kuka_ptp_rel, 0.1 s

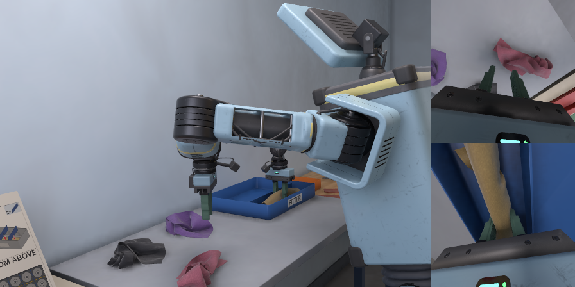R joints 98 44 -109 68 -85 69 -68, 553 -380 38, -1 0 -100, 100 1 -1, 28. L joints 121 50 -117 112 -84 73 -93, 432 249 153, 1 -1 -100, -47 88 -1, 34. Torso joints 496. Base. Camera -379 1241 534, 61 -78 -14, -79 -61 -5

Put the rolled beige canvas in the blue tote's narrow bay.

R: PTP_REL {A1 -0.41, A2 -0.57, A3 0.12, A4 -1.16, A5 0.19, A6 -0.15, A7 -0.58}
R: GRIP(21.9)
